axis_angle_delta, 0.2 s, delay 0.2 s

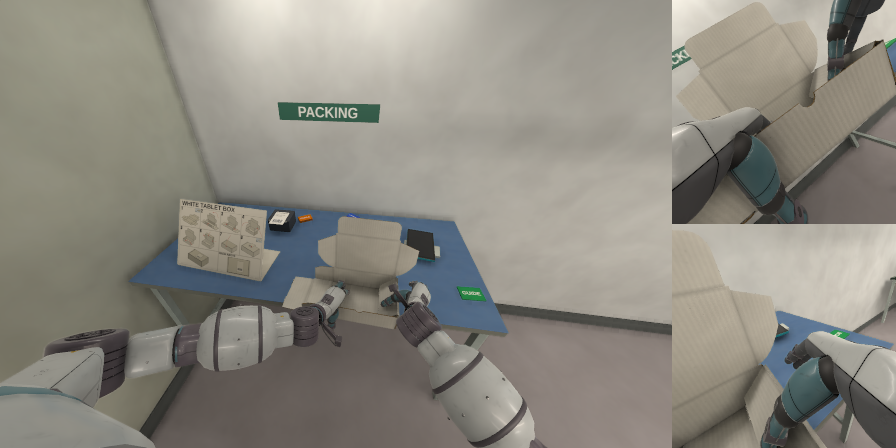R 689 -50 868, 46 45 -76, 74 -67 5, 119, tips 22 -10 151, 30 129 153, 6 131 154. L 625 160 792, 38 -6 -92, -91 13 -39, 116, tips 23 9 151, 30 -126 155, 6 -131 154. Base. Head 17 36. Camera 130 25 1550, 78 23 -58, 29 -96 0

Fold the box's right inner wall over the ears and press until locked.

right position: 0.1 0.0 -0.1; rotation: -0.75 -0.11 0.66 0.2; gripper: 11.8; thumb: -0.3 0.2 0.0; index: 0.1 0.0 0.0; middle: 0.0 0.0 0.0
left position: -0.2 0.1 -1.1; rotation: 0.12 0.99 0.04 2.6; gripper: 10.1; thumb: 0.0 0.0 0.0; index: 0.0 1.4 0.3; middle: 0.0 0.2 0.0
base: 0.0 0.0 0.0
